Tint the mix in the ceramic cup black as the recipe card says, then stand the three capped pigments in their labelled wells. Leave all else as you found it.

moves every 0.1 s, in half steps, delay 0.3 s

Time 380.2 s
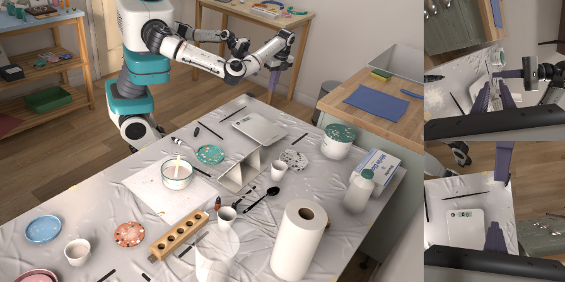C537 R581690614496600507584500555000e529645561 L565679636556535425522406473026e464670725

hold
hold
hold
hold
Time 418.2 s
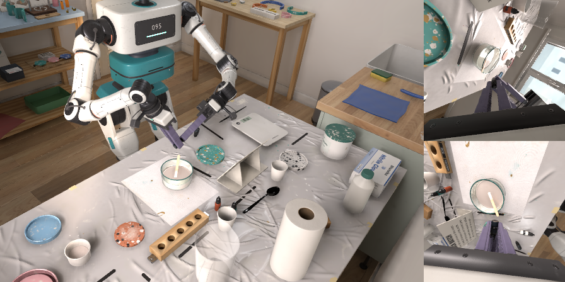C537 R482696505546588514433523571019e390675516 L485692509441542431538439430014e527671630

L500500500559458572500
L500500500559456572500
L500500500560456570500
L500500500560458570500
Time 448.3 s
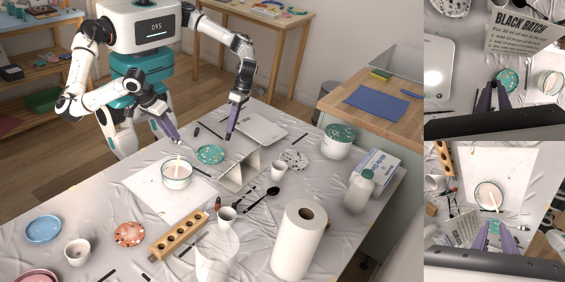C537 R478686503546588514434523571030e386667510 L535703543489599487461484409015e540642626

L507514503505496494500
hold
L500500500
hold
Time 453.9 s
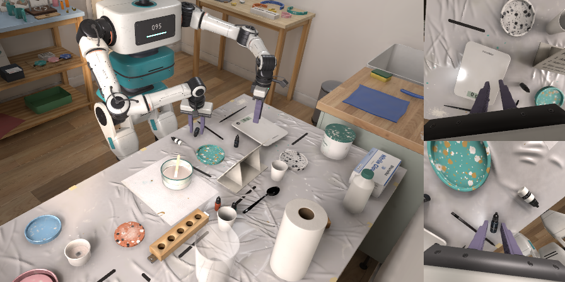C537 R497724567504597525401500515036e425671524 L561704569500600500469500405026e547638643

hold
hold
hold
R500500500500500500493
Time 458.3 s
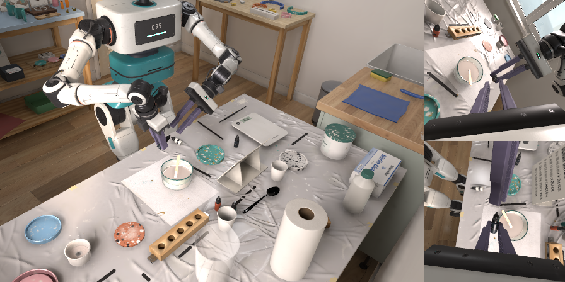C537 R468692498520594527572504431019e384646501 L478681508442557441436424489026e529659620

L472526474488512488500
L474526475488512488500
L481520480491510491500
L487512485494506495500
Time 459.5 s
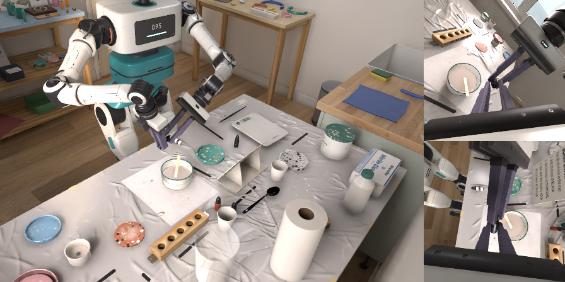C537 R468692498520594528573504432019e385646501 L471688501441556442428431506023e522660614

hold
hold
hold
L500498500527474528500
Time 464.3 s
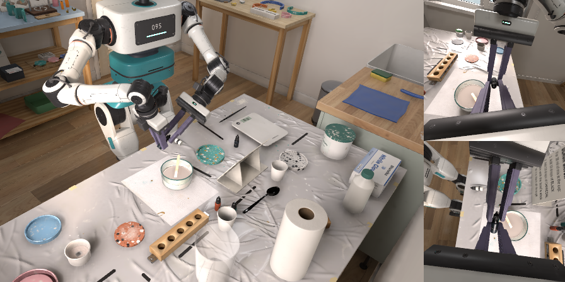C537 R468692498520594527573504431019e384646501 L471687501441557442423484562023e517667613

L499500502438560438500
L500500500438560438500
L500500500438560438500
L502500501439560436500
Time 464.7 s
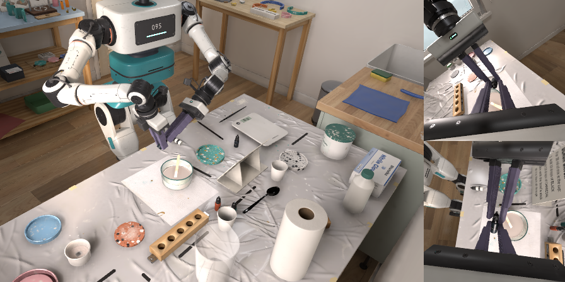C537 R468692498520594527573504431019e384646501 L471688501441556442466548581023e518665613

L502498501436560437500
L500500500436560437500
L500502500438560438500
L500500500438560438500e498502499
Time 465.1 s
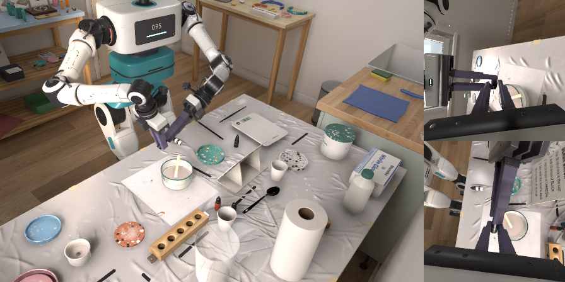C537 R468692498520594527573504431019e384646501 L471687501442557442531581549023e520663614

L500500500438560438500
L498500499438560438500
L500500500438560438500
L500500500438560438500
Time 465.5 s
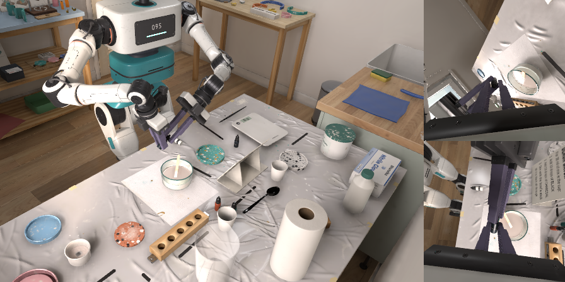C537 R468692498520594527573504431019e384646501 L471688501442557442576564486023e520663614

L500498500438560438500
L500500500438562438500
L500500500438562438500
L500500500438560438500
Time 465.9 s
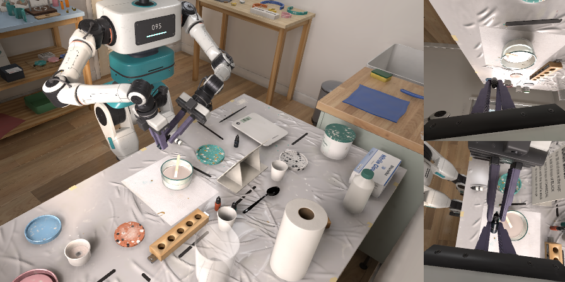C537 R468692498520594527573504431019e384646501 L471688501442557442573506432023e521662614

L500500500436560437500
L500500500436560437500
L500500500438560438500
L500500500438560438500
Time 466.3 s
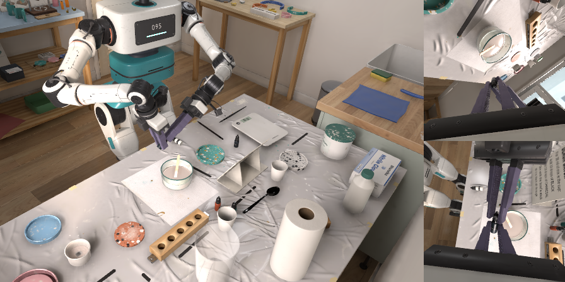C537 R468692498520594527573504431019e384646501 L471688501442557442525444421023e522661614

L502500501438560438500
L502500501438560438500
L501500498443556443500
L501500498464534463500
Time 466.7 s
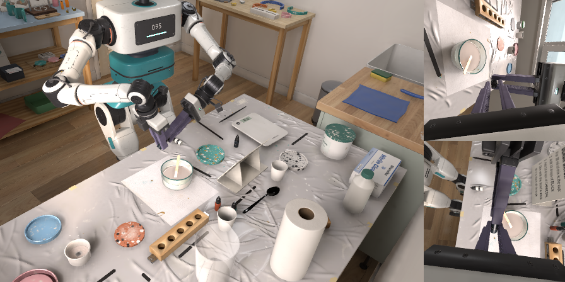C537 R468692498520594527573504431019e384646501 L471688501441556442461417460023e522661614

hold
L499500502499502497500
L499500502500500500477
hold
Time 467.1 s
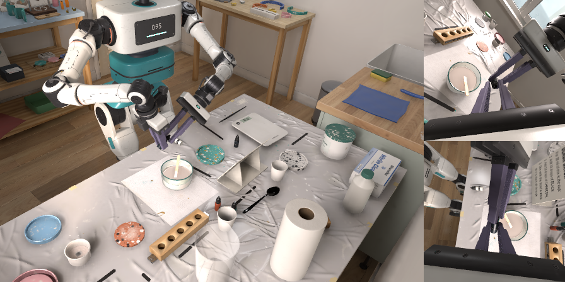C537 R468692498520594527573504431019e384646501 L471688501441556442428431505023e523660614

L500502500
hold
hold
hold
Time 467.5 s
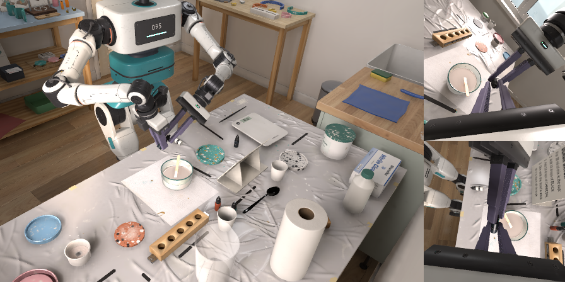C537 R468692498520594527573504431019e384646501 L471687501441556442428431505023e523660614

hold
hold
R500500500500500500505 L500500500528474526505
L500500500553450553500e495506497
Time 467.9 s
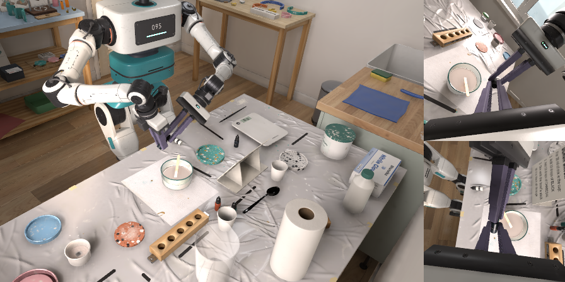C537 R468692498520594527573504431019e384646501 L471688501441556442428431505015e523660614

L500500500562442562500
L500500500562440562500
L500498500562440562500
L500500500562440562500
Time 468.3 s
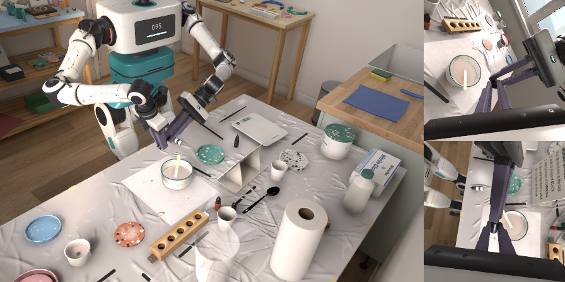C537 R468693498520594527573504431019e384646501 L471688501441556442451418470015e522661614

L500500500562440562500
L500500500562440562500
L500500500563440564500
L500500500563438564500e494508499
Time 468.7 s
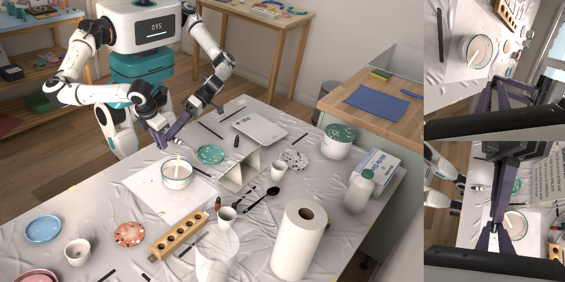C537 R468692498520594527573504431019e384646501 L471688501442557442513436424015e522661614

L500500500562438562500
L500500500562440562500
L500500500562440562500
L500500500562440562500
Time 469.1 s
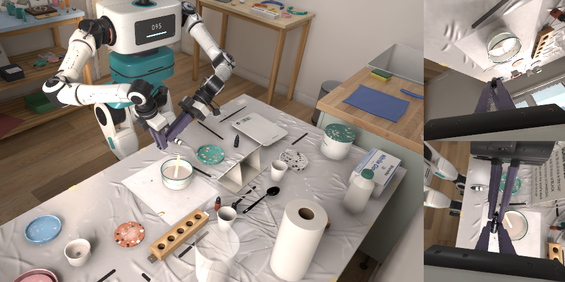C537 R468692498520594527573504431019e384646501 L471688501441556442568495427015e521662614

L500500500562440562500
L500500500562440562500
L500500500562440562500
L500500500562440562500
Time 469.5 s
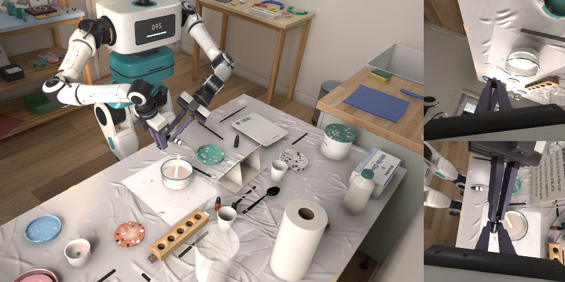C537 R468693498520594527573504431019e384646501 L471688501441556442579556475015e521663614

L500500500564440563500e490510498
L500500500564440563500
L500500500562438562500
L500500500562440562500
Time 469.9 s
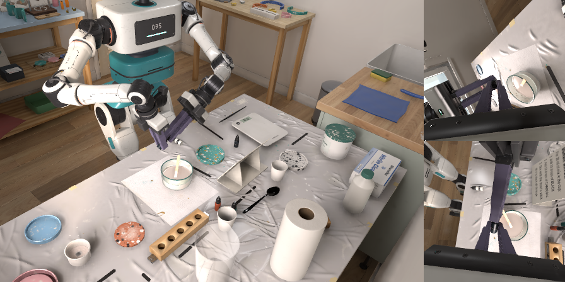C537 R468693498520594527573504431019e384646501 L471688501441557442541582539015e520664614

L500500500562440562500
L500500500562440562500
L500498500562440562500
L500500500564440563500
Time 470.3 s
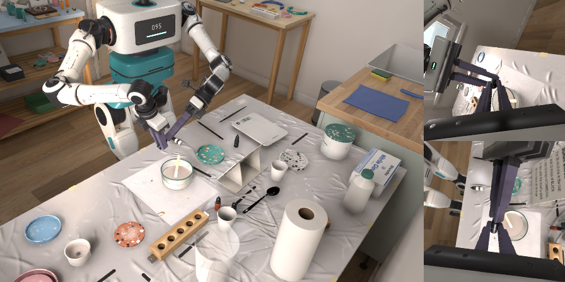C537 R468692498520594527573504431019e384646501 L471688501441556442476557579015e518665614

L500500500564440563500
L500500500557444557500
L500500500534466536500
L500500500512488512500
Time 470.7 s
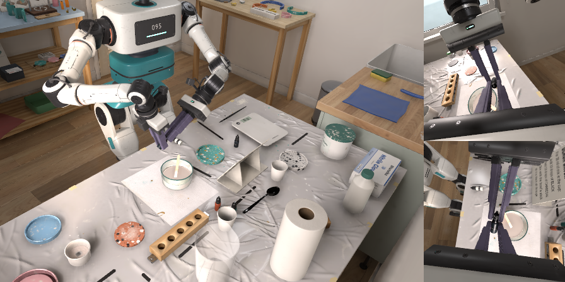C537 R468692498520594527573504431019e384646501 L471688501441557442427495568015e517666613

hold
hold
L503496503
L506494507
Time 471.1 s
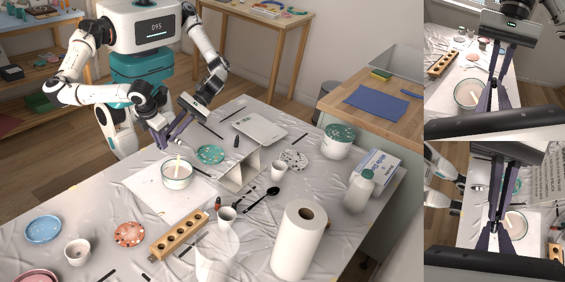C537 R468693498520594527573504431019e384646501 L471687501442556442419465547015e517667613

L507492508
L506492505
hold
L502500501
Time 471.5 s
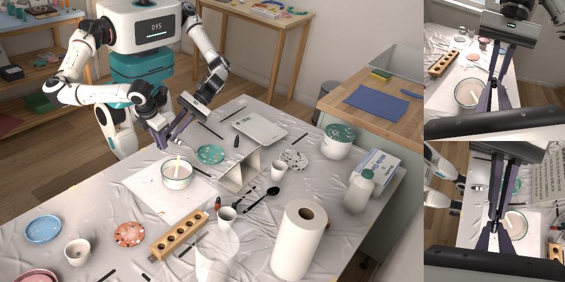C537 R468693498520594527573504431019e384646501 L472687502442557442419465547015e518667614

hold
hold
R500498500500500500509 L510490511500500500509
L521480521
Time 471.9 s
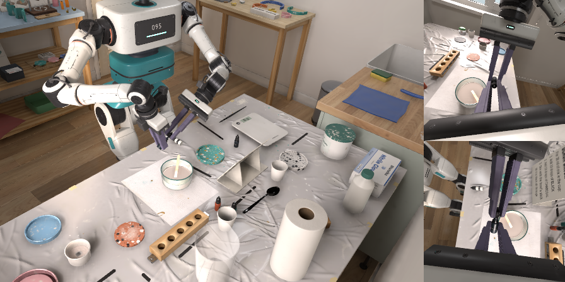C537 R468693498520594527573504431019e384646501 L473686503442557442419465547015e518667615

L526474525
R499502497 L524476524
R492504483496500498500 L518482519e508502510
R485506466492502498509 L510490511500500500509e502502505
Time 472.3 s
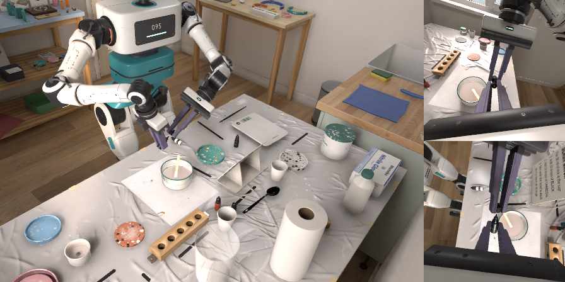C537 R468692498520594527573504431019e384646501 L476683506442557442419465547015e522666618

R473508444486502496500 L502496505
R465512424478502494500
R458514410474504494500
R452516398472504494500
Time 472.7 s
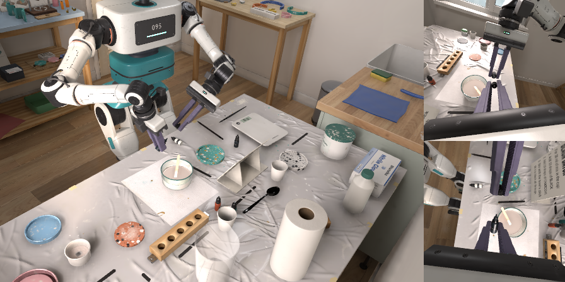C537 R466693493522595523572500431020e380645501 L479679509442557442419465547015e523666620

R450516393470502493500
R449516392468500494500
R449516392468500494500
R450514393469498495500
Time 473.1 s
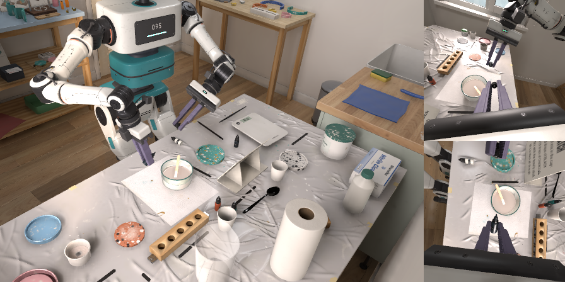C537 R456697472527596504570483431020e370643503 L479680509442557442419465547016e523666620

R450512393469498496500
R450512393466498497500
R452512394466498497500
R451512396468498498500
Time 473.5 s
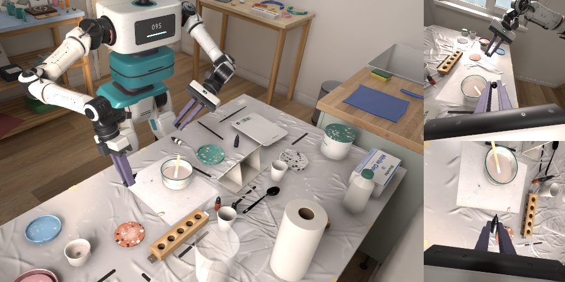C537 R445700448531593482570465438020e362642505 L479680509442557442419465547016e523666620

R451512396468496498500
R451512396465496499500
R450510398465496499500
R453510401466498502500
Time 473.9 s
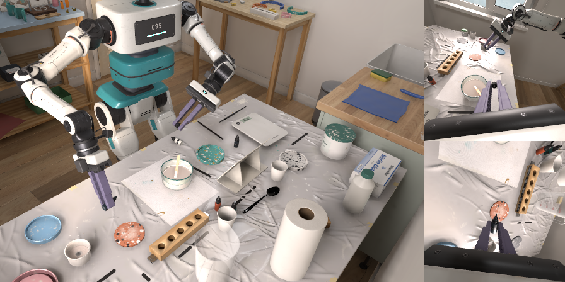C537 R433703425533586460571450450020e359642506 L479680509442557442419465547016e523666620

R458510410470498504500
R466508422471494506500
R481504441466476522500
R499500460460460543500
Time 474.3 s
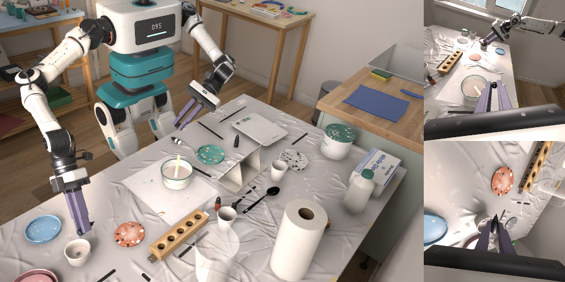C537 R422705403534573441573440467020e362646506 L479680509442557442419465547016e523666620

R513498477455454554500
R520500494457454555500
R519504502462460549500
R517504506470470541500
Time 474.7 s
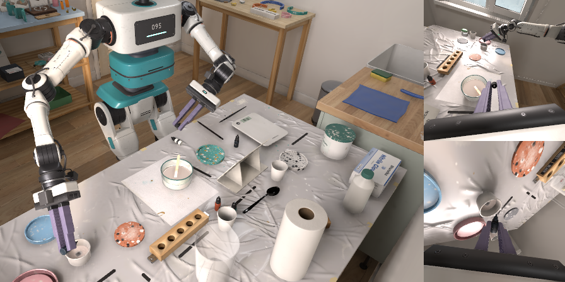C537 R419705391533563430589454500020e366648505 L479680509442557442419465547016e523666620

R513504506483484523500
hold
R500500500500500500500
hold
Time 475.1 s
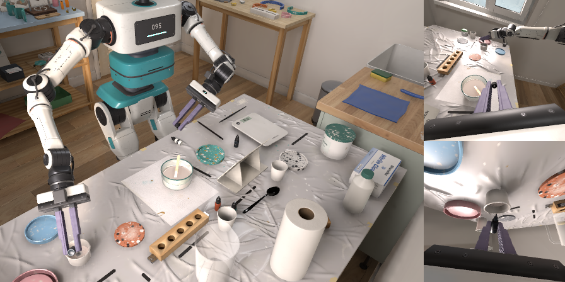C537 R423706391532555423594491533020e365649506 L479680509442557442419465547016e523666620

R500500500
hold
hold
R500500500500500500505
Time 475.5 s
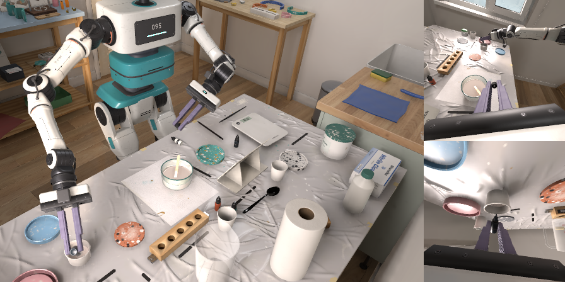C537 R423706391532555423594492534020e365649506 L479680509442557442419465547016e523666620

hold
hold
hold
hold
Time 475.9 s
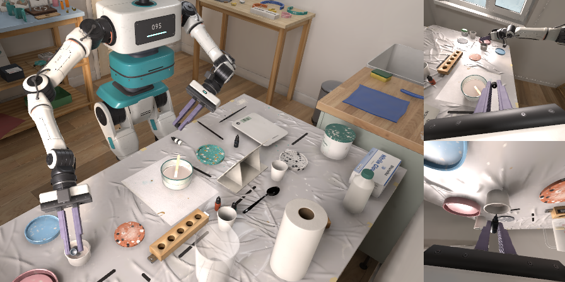C537 R423706391532555423594492534020e365649506 L479680509442557442419465547016e523666620

hold
hold
hold
hold
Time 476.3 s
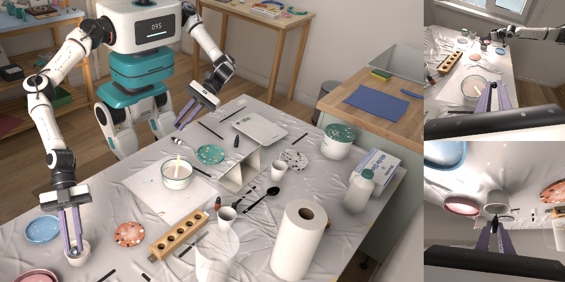C537 R423706391532555423594492534019e365649506 L479680509442557442419465547016e523666620

hold
hold
hold
hold
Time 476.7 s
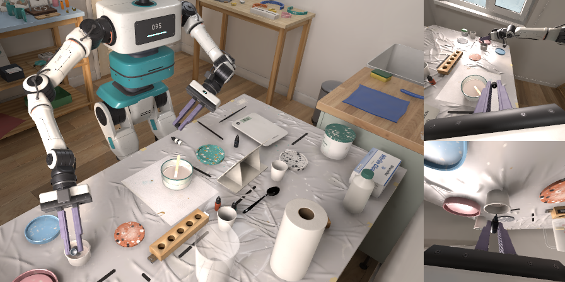C537 R423706391532555423594492534019e365649506 L479680509442557442419465547016e523666620

hold
hold
hold
hold
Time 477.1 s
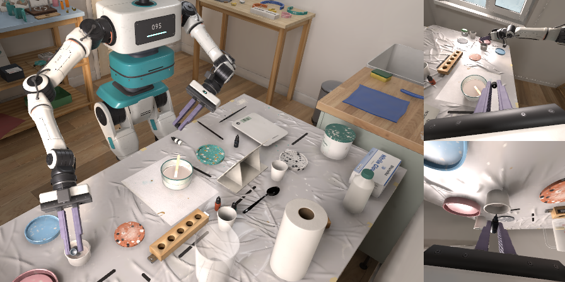C537 R423706391532555423594492534019e365649506 L479680509442557442419465547016e523666620

hold
hold
hold
hold
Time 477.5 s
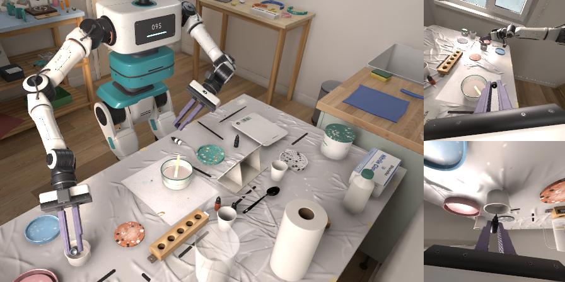C537 R423706391532555423594492534019e365649506 L479680509442557442419465547016e523666620

hold
hold
hold
hold
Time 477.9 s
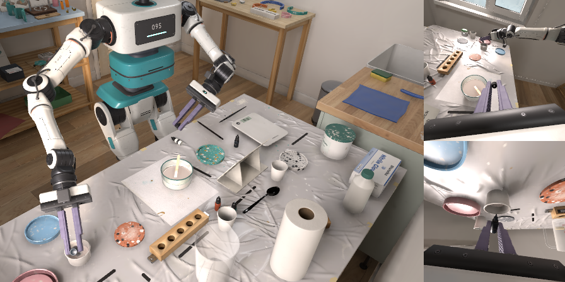C537 R423706391532555423594492534019e365649506 L479680509442557442419465547016e523666620

hold
hold
hold
hold
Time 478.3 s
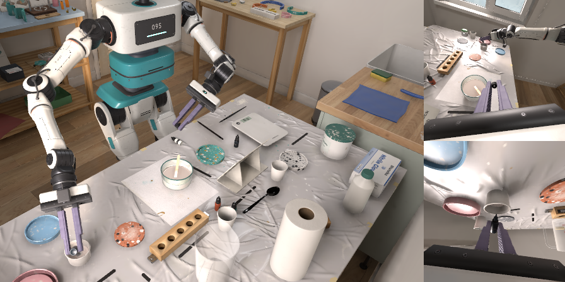C537 R423706391532555423594492534019e365649506 L479680509442557442419465547016e523666620

hold
hold
hold
hold
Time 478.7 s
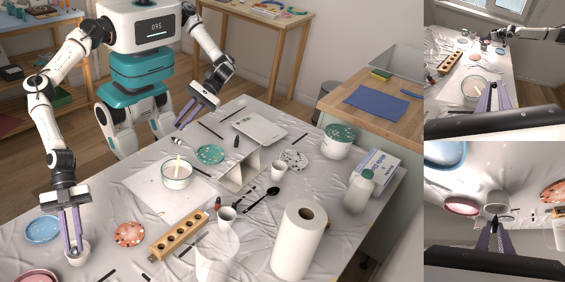C537 R423706391532555423594492534019e365649506 L479680509442557442419465547016e523666620

hold
hold
R500500500500500500509
hold
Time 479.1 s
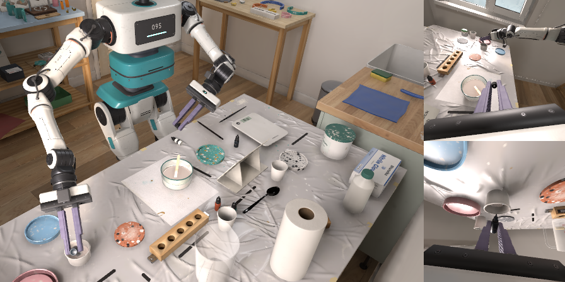C537 R423706391532555423594492534019e365649506 L479680509442557442419465547016e523666620

hold
hold
hold
R500500500500500500509
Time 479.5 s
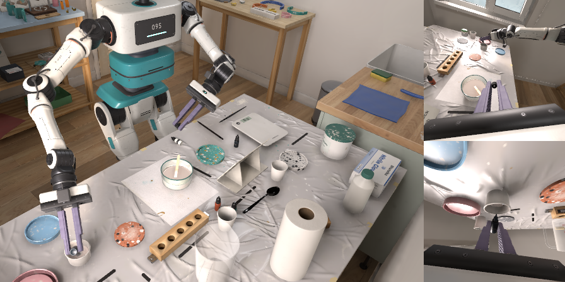C537 R423706391532555423594492534019e365649506 L479680509442557442419465547016e523666620

hold
hold
R493498497513512482500
R485496495528526464500
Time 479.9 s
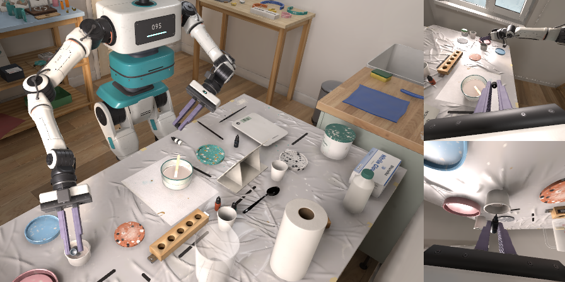C537 R423706391532555423594492534020e365649506 L479680509442557442419465547016e523666620

R482496496537536453500
R483498503540544446500
R488500516543548445500
R494502532542546451500
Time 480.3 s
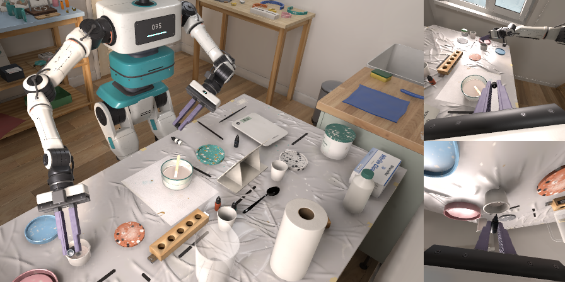C537 R421706390532559426594471518020e366648505 L479680509442557442419465547016e523666620

R513498552536530470500
R532494570530512487500
R541492587530504496500
R547490599531502499500
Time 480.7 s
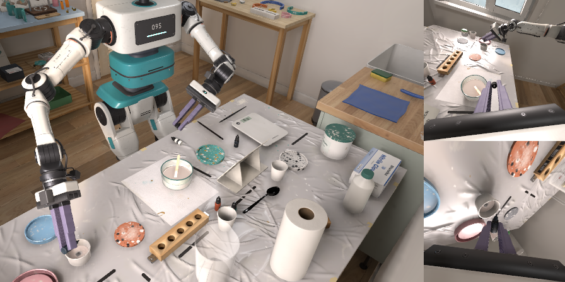C537 R419706396533569435575439474020e363646506 L479680509442557442419465547016e523666620

R550490605533502500500
R552490606533502500500
R550488605533502500500
R550488605534502503500
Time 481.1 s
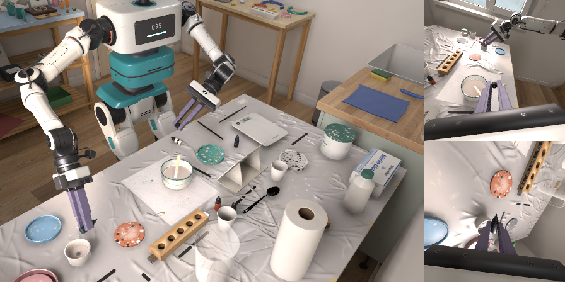C537 R429704415533580451571444457020e359642506 L479680509442557442419465547016e523666620

R552486606534502503500
R551486608533502504500
R551486608533500504500
R551486608531500504500
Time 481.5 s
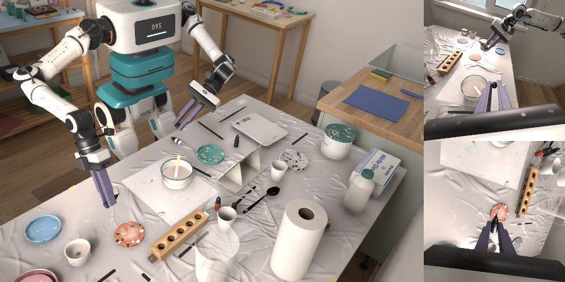C537 R440701439531590471570457442020e361641505 L479680509442557442419465547016e523666620

R553486609531500505500
R553484609532498506500
R551484608532498506500
R550484605530498507500
